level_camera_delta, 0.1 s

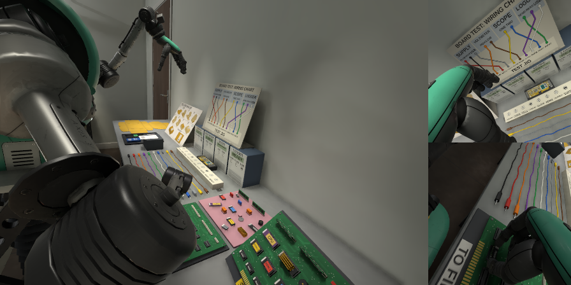R -133 447 524, 0 100 0, -46 0 89, 10, tips 15 28 124, 15 63 126, 6 43 73, -10 40 65, -21 39 59. L -190 -20 931, 0 100 0, -82 0 -57, 96, tips 15 12 123, 21 -106 124, 4 -106 125, -13 -107 122, -28 -104 102. Base. Camera 478, 3 31 95, 100 -9 0

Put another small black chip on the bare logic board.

R501505502500500500497t500502500i501498500m500500500r500500501l501500500
